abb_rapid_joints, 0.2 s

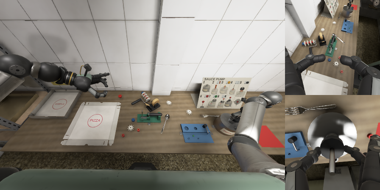R joints 27 31 31 64 34 -106 17, 461 -683 1019, 0 0 -100, -3 -100 0, 47, tips 0 -33 144, 23 87 141, 0 31 146, -23 79 145. L joints 47 73 -31 120 -63 27 155, 482 190 1289, 18 -79 -59, -98 -22 0, 29, tips 0 25 129, 23 -101 130, 0 -22 131, -23 -103 129. Torso joints 928. Base. Camera 132 -1 1652, 65 1 -76, 1 -100 0
T_ROB_R: MoveAbsJ [27.0,30.7,30.8,64.4,34.2,-106.0,17.0], vmax, fine, tool0;
T_ROB_R: g_MoveTo 46.9;
T_ROB_R: Set_thumb [0.0,-33.3,144.5];
T_ROB_R: Set_index [23.0,87.3,141.2];
T_ROB_R: Set_middle [0.0,31.3,146.3];
T_ROB_R: Set_ring [-23.0,79.1,144.9];
T_ROB_L: MoveAbsJ [46.8,72.7,-31.1,119.9,-63.0,27.1,155.4], vmax, fine, tool0;
T_ROB_L: g_MoveTo 29.0;
T_ROB_L: Set_thumb [0.0,24.6,128.5];
T_ROB_L: Set_index [23.0,-101.4,130.4];
T_ROB_L: Set_middle [0.0,-22.2,130.6];
T_ROB_L: Set_ring [-23.0,-102.6,129.2];
Set_torso [928.4];
Set_base [0.0,0.0,0.0];

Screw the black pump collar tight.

T_ROB_R: MoveAbsJ [28.6,32.2,26.4,61.4,45.3,-106.7,34.7], vmax, fine, tool0;
T_ROB_R: g_MoveTo 32.5;
T_ROB_R: Set_thumb [0.0,-6.3,135.7];
T_ROB_R: Set_index [23.0,88.8,140.3];
T_ROB_R: Set_middle [0.0,-8.4,129.5];
T_ROB_R: Set_ring [-23.0,78.5,145.2];
T_ROB_L: MoveAbsJ [46.8,72.6,-31.1,119.8,-63.0,27.1,155.2], vmax, fine, tool0;
T_ROB_L: g_MoveTo 29.7;
T_ROB_L: Set_thumb [0.0,25.2,128.6];
T_ROB_L: Set_index [23.0,-102.5,129.3];
T_ROB_L: Set_middle [0.0,-22.4,130.7];
T_ROB_L: Set_ring [-23.0,-101.9,130.0];
Set_base [0.2,-0.2,0.0];
